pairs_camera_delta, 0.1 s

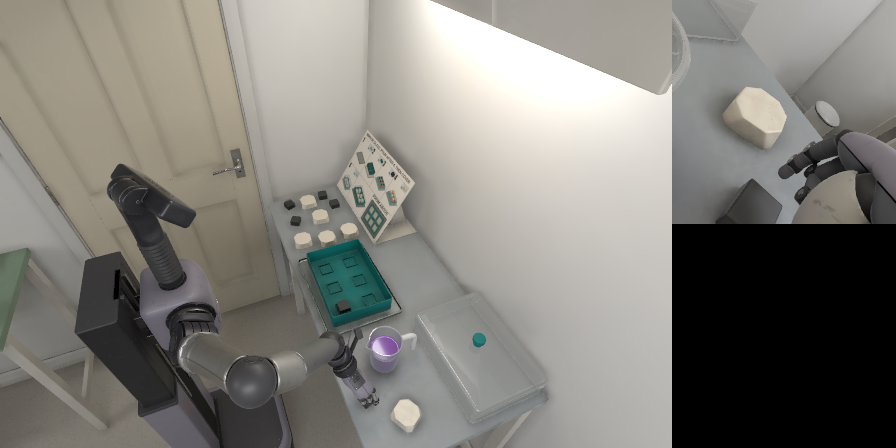R 85 464 1043, 16 65 74, 61 52 -59, 34, tips 12 7 105, 13 72 105, 5 36 62, -8 34 55. Base. Camera 1099, -3 -73 -68

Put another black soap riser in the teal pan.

position x=+1 y=+16 z=+17 rotation rx=+0.1 ry=+0.0 rz=-0.1 grip=+1 thumb thumb_x=+0 thumb_y=+0 thumb_z=+0 index index_x=+0 index_y=+0 index_z=+0 middle middle_x=+0 middle_y=+0 middle_z=+0 ring ring_x=+0 ring_y=+0 ring_z=+0 | base forward=+0 left=+0 turn_left=+0.0
